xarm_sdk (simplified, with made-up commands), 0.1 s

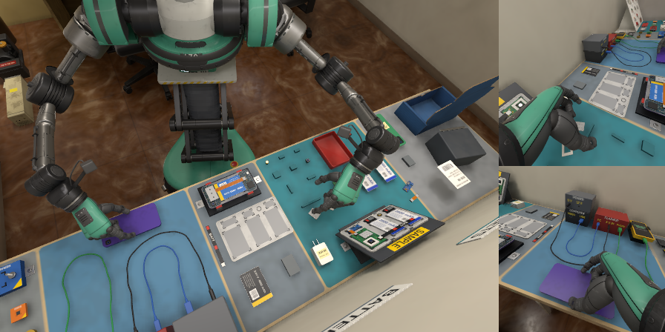R 572 -193 27, -16 44 -88, 94 35 1, 37, tips 16 11 125, 15 82 125, 6 44 64, -10 41 57, -22 41 52. L 550 338 90, -12 -43 -89, -95 31 -2, 52, tips 15 -1 124, 15 -92 125, 6 -44 74, -10 -40 66, -21 -39 59. Base. Camera 800 84 754, -47 9 -88, 9 99 6
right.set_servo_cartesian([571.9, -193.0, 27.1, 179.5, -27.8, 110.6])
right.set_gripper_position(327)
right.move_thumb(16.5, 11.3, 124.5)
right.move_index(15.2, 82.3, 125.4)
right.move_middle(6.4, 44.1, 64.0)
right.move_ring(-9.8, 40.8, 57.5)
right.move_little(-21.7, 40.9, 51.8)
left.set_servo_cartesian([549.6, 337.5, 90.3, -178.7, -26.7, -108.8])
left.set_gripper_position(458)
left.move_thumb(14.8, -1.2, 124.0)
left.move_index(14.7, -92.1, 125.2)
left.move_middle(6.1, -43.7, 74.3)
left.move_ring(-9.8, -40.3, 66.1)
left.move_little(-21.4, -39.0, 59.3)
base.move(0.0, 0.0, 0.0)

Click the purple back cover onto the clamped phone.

right.set_servo_cartesian([572.0, -193.1, 43.6, 179.4, -27.8, 110.6])
right.set_gripper_position(196)
right.move_thumb(16.6, 28.1, 122.4)
right.move_index(16.5, 65.8, 123.3)
right.move_middle(6.4, 44.1, 63.0)
right.move_ring(-9.8, 41.5, 56.7)
right.move_little(-21.6, 41.7, 50.8)
left.set_servo_cartesian([549.3, 337.9, 90.6, -178.7, -26.7, -108.8])
left.move_thumb(14.4, -1.1, 123.8)
left.move_index(14.4, -92.8, 124.9)
left.move_middle(6.1, -43.7, 73.9)
left.move_ring(-9.9, -40.1, 65.4)
left.move_little(-21.2, -39.0, 59.4)
base.move(0.1, -0.1, 0.0)
